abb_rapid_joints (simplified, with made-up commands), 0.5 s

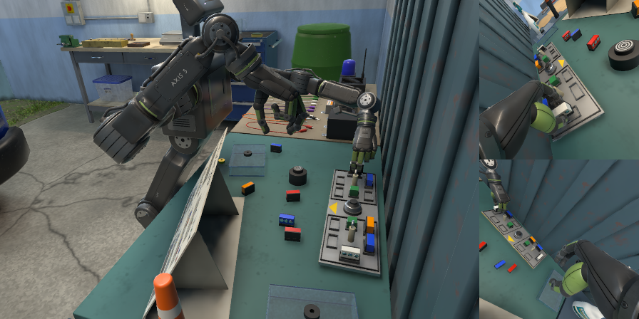R joints 108 82 -66 102 97 -94 7, 404 -418 383, 1 0 -100, 96 26 0, 35, tips 15 22 124, 24 72 125, 7 72 125, -10 40 66, -22 39 60. L joints 76 13 -78 46 109 -69 -68, 589 31 64, 0 -1 -100, 2 100 -1, 17, tips 15 -31 124, 23 -63 125, 6 -62 125, -10 -42 56, -22 -42 51. Torso joints 464. Base. Camera 540 -1052 660, -29 83 -48, 95 31 -5
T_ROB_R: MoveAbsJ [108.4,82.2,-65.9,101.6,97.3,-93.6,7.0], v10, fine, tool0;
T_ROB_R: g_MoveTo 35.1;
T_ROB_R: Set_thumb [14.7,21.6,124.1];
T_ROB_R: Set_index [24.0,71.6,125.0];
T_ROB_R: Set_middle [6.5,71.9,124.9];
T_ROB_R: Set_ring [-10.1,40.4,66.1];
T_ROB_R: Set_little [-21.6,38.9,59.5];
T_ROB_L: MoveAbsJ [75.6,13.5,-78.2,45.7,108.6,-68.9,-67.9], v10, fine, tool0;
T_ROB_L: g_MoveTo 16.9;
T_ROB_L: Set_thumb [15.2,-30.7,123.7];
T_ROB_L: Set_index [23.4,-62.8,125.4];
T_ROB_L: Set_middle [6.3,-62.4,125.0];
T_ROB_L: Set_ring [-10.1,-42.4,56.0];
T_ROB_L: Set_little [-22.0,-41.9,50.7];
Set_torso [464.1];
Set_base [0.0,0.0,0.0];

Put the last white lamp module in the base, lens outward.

T_ROB_R: g_MoveTo 35.7;
T_ROB_R: Set_thumb [14.9,20.7,124.2];
T_ROB_R: Set_index [23.9,71.2,124.9];
T_ROB_R: Set_middle [6.5,71.8,124.9];
T_ROB_R: Set_ring [-10.1,40.7,65.9];
T_ROB_R: Set_little [-21.4,38.8,59.6];
T_ROB_L: MoveAbsJ [73.6,12.9,-77.5,43.3,108.6,-68.9,-71.4], v40, fine, tool0;
T_ROB_L: g_MoveTo 2.2;
T_ROB_L: Set_thumb [16.2,-49.7,116.8];
T_ROB_L: Set_index [22.4,-52.4,122.2];
T_ROB_L: Set_middle [6.1,-53.0,121.5];
T_ROB_L: Set_ring [-10.2,-43.0,56.0];
T_ROB_L: Set_little [-21.4,-41.5,50.9];
Set_base [0.0,-0.2,0.0];
